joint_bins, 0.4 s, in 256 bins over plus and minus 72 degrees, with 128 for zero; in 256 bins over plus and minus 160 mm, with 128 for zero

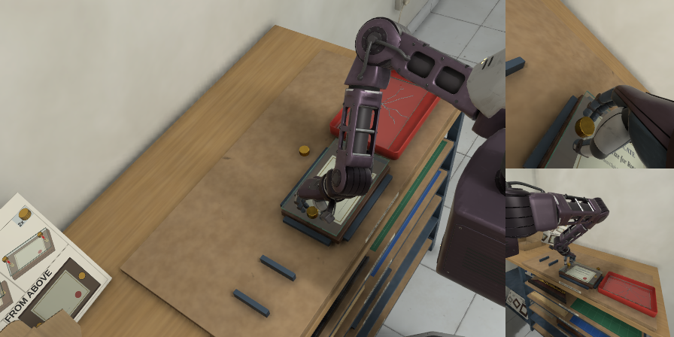R joints 98 17 -139 121 -147 67 -48, 434 -42 71, -1 -1 -100, 100 -3 -1, 34, tips 12 16 105, 20 63 105, 5 63 105, -8 34 55, -18 33 50. Torso joints 765. Base. Camera 17 500 1089, 47 -43 -77, -79 -59 -15

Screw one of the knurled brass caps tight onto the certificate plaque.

126 153 132 118 117 63 40 109 128 128 128 128 128 128 128 128 128 128 128 128 128 128 128 127 128 128 128
